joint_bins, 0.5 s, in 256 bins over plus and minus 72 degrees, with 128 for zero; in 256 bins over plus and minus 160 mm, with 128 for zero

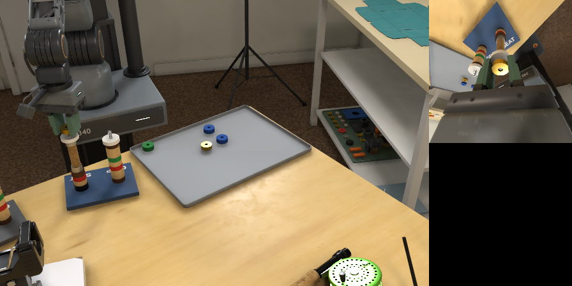R joints 15 6 120 0 54 -162, 413 -92 187, 0 0 -100, -54 -84 0, 27. Torso joints 412. Base. Camera 1396 -92 729, -79 28 -55, 36 93 -4

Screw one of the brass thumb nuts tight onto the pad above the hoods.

128 128 129 128 127 128 58 128 128 128 128
